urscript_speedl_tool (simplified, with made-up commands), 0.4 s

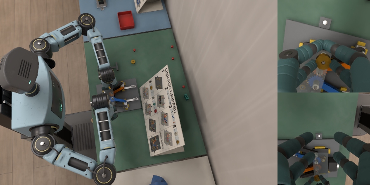R -183 1205 342, 0 100 -2, -99 0 -17, 30, tips 18 -23 131, 19 23 131, -19 23 131, -19 -23 131. L -196 1308 568, -8 98 17, 91 0 41, 0, tips 19 5 130, 19 -5 131, -19 -17 130, -19 16 130. Base. Camera 1371, -1 93 37, 100 2 0

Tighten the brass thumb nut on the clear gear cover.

right: speedl(in_tool([0.001, 0.000, 0.000, 0.00, 0.00, 0.00]), a=5)
right: rq_move(187)
right: set_thumb([0.000, 0.000, 0.000])
right: set_index([0.000, 0.000, 0.000])
right: set_middle([0.000, 0.000, 0.000])
right: set_ring([0.000, 0.000, 0.000])
left: speedl(in_tool([-0.003, 0.008, -0.001, -0.11, 0.00, 0.60]), a=5)
left: rq_move(255)
left: set_thumb([0.000, 0.000, 0.000])
left: set_index([0.000, 0.000, 0.000])
left: set_middle([0.000, 0.000, 0.000])
left: set_ring([0.000, 0.002, 0.001])
set_base([0.000, 0.000, 0.000])
